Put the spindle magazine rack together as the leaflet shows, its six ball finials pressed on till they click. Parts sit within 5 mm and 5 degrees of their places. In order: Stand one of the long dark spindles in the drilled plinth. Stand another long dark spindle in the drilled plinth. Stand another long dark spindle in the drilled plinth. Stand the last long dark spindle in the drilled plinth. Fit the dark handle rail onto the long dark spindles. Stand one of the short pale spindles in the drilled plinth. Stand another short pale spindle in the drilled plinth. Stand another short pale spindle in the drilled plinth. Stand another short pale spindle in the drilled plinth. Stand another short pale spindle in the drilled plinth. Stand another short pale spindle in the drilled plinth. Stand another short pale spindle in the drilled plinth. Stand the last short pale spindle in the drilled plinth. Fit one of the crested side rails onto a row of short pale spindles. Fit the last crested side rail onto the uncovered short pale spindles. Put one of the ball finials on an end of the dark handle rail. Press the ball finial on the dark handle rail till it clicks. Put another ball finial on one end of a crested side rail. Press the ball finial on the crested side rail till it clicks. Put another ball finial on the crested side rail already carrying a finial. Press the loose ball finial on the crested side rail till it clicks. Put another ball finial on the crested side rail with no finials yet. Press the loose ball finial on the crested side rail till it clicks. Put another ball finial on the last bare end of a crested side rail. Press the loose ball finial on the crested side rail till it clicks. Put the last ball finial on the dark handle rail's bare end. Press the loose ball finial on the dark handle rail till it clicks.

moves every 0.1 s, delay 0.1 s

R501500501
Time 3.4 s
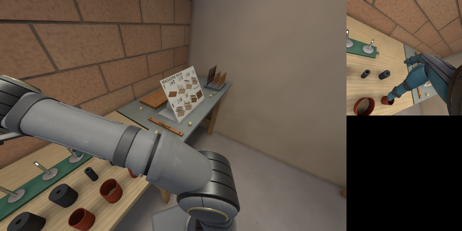C538 R433566309500600500473500596081t513490603i520589604m505590605e514551272

hold
R501499501i501500500
Rm501500500
Ri502500500m502500500
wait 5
R501498501
R501494501e500494500
R501488501e500488500
R501480501e500480500
R501474501e499475500
R501467501e497473501
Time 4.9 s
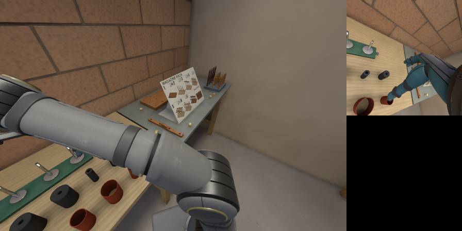C538 R433565309500600500473500596081t513490603i520589604m505590605e514550272

R501466501e497472501
R501468501e498472500
R501470501e499472500
R500471501e499472500
R501472501e500471500
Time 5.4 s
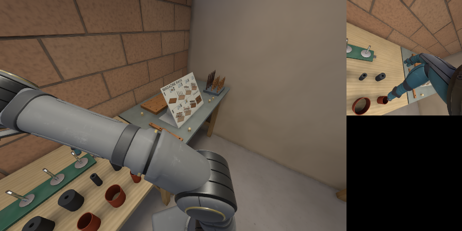C538 R433564309500600500472500596081t513490603i520589604m505590605e513549273

R501472501e500471500
R501471501e500471500
R501470501e500471500
R501470501e500471500
R501471501e500471500
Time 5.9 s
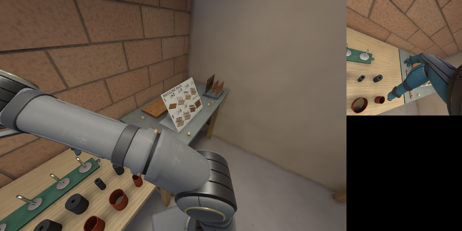C538 R435566314500600500474500596081t513490603i520589604m505590605e515552277

R501472501e500471500
R501472501e500471500
R501472501e500471500
R501472501e500471500
R501471501e500471500
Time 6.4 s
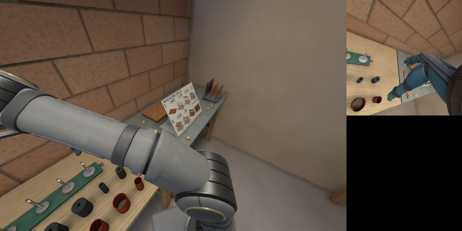C537 R431569308500600500473500596081t513490603i520589604m505590605e511554271

R501473502e501471500
R501478502e503471499
R501485501e503479499
hold
hold
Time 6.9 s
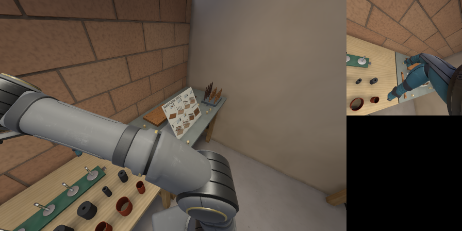C538 R433567308500600500472500596081t513490603i520589604m505590605e514551272

hold
hold
B500499501
B502495503
B504489506
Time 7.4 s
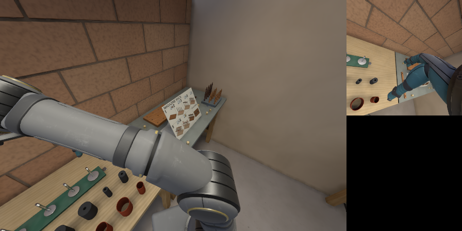C537 R433569308500600500473500596081t513490603i520589604m505590605e515553271

B506482510
B508476514
B511469518
B514463522
B516457525
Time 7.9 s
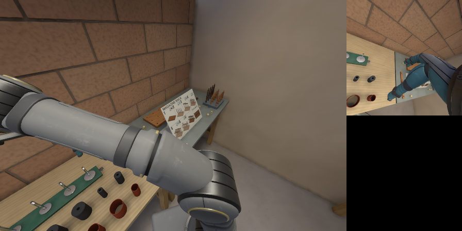C537 R435569309500600500471500596081t513490603i520589604m505590605e515553272

B518452528
B519447531
B521443534
B523439536
B525435538
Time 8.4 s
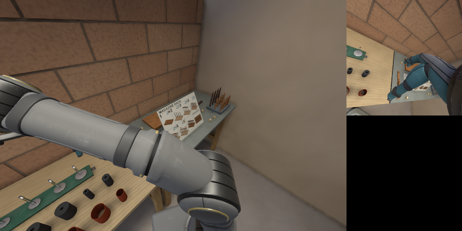C537 R435567309500600500470500596081t513490603i520589604m505590605e514551273

B526432540
B526430541
B527429542
B527428543
B528427543
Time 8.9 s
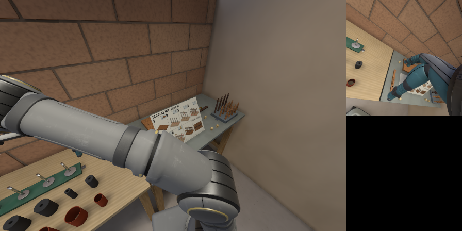C538 R435568309500600500470500595081t513490603i520589604m505590605e514552272

B528427543
B528428542
B527430542
B525432540
B524435539
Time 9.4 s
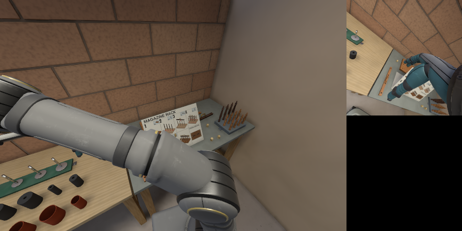C538 R434569310500600500471500596081t513490603i520589604m505590605e513553273

B523438536
B522442534
B520446532
B518451529
B516457526
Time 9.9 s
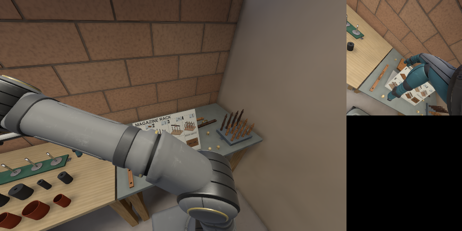C538 R434568308500600500470500596081t513490603i520589604m505590605e516552273

B514462522
R499500501 B512468519
B509474515
B506481511
B504488507
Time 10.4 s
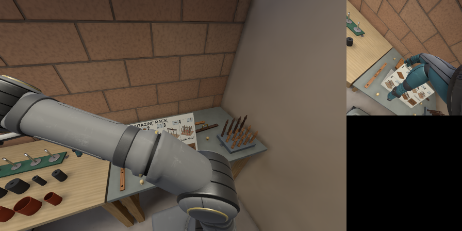C538 R435569308500600500472500596081t513490603i520589604m505590605e514553271

hold
B508499501
B520500500
B537500500
B550500500
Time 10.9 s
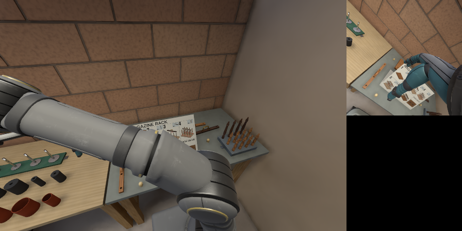C537 R431569311500600501472499596081t513490603i520589604m505590605e512553274

B558500500
B561500500
B559500500
B552500500
B540500500
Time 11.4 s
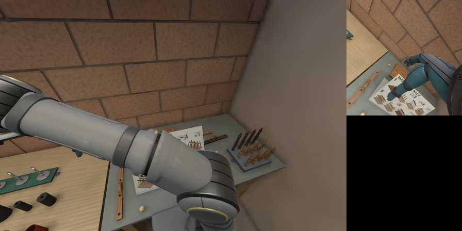C537 R432567311500600500473500596081t513490603i520589604m505590605e514552271

B526500500
hold
hold
hold
hold
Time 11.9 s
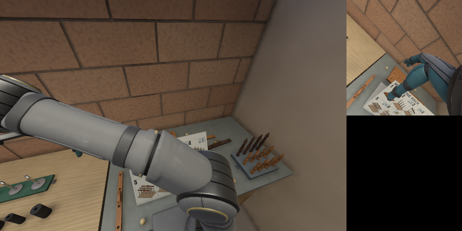C538 R432573308500600500473500596081t513490603i520589604m505590605e513557272

hold
hold
hold
R510498514t500501500i500497501m500499500
R519496528t500506501i500491501m500493500
R531494545t500511501i500486501m500488500
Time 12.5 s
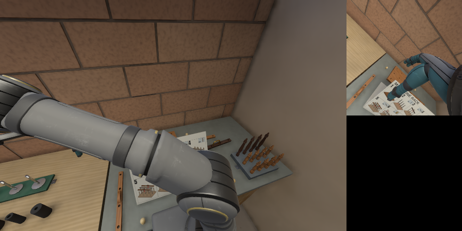C538 R433572310500600500473500596081t513490603i520587605m505589605e515556272

R538493554t500515501i500488500m500488500
R542492560t500513500i500490500m500488500
R543492562t500512500i500489500m500488500
R544493562t500512500i500489500m500488500
R546494561t500511500i500490500m500488500
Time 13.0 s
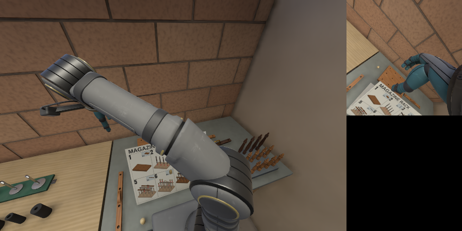C538 R448570332500600500473500596047t513509605i520568606m505570605e521555274

R549495559t500506499i500498499m500497499
R552497557t502522495i499489498m500490497
R555499554t500502500i500498500m500497500
R557501551t501509498i500494499m500494499
R559503547t499492502i501503501m500501502
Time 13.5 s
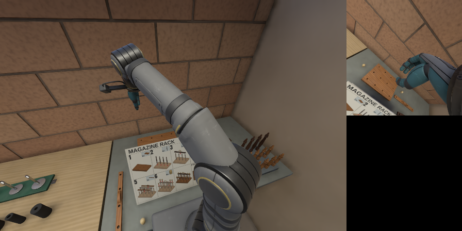C538 R467568354500600500473500596020t513525603i519557605m505558604e523555276

R562505544
R564507541m500502501
R565509538i500501500
R567511535t500499500
R568512532
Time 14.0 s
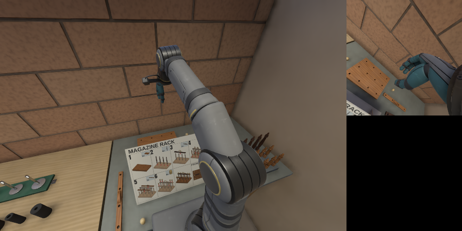C538 R489571369500600500473500596028t513519605i520560605m505559605e525556278

R569514528
R570515525
R571517521
R571519517
R571521512
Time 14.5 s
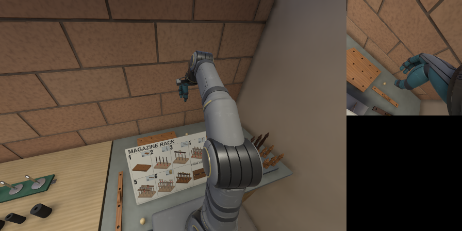C538 R516576380500600500473500596028t513519604i520559605m505559605e526556282

R572522508
R572524503
R571525499501500500500
R570527494
R569528490501500500500
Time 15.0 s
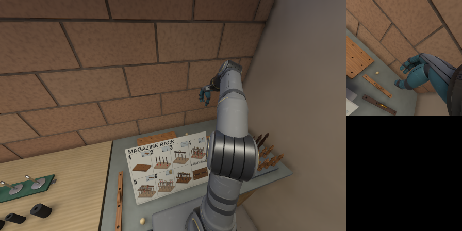C538 R547586383500600500473500596028t513519604i520559605m505559605e530557287

R568529485501500500500
R567530482502500500500
R565532479e511505511
R564532478
R563534477501500500500
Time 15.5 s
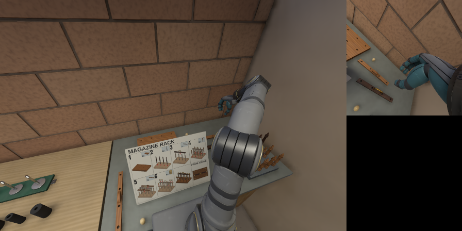C538 R570597377499600502472498596028t513519604i520560605m505559605e534558290

R562535476501500500500
R560538476
R558541477501500500500
R552545480501500500500
R545549483
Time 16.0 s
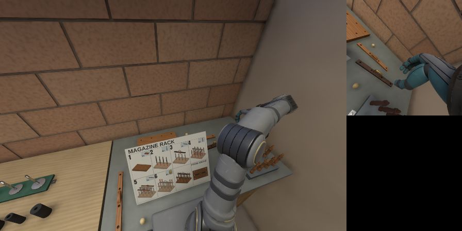C538 R595611368499600504472496596028t513519604i520559605m505559605e541562297

R531547488501500500500
R517540493
R506526498
R501514500
hold
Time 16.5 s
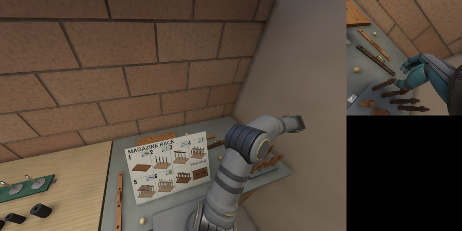C538 R605623363498600505472495596028t513519604i520559605m505559605e548563302

hold
hold
hold
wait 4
R502510501
R504521501
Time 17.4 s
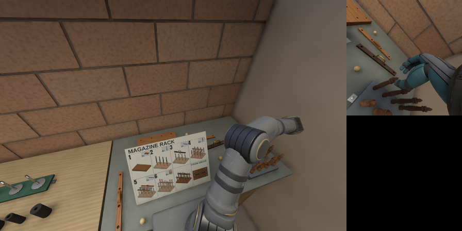C538 R607629363499600505472495596028t513519604i520560605m505559605e549568302

R504531501
R503533501t500503500i500497500m500497500
R501526500i500499500m500499500
R500517500t501507499i500497499m500497499
Rt500501500i500499500m500499500
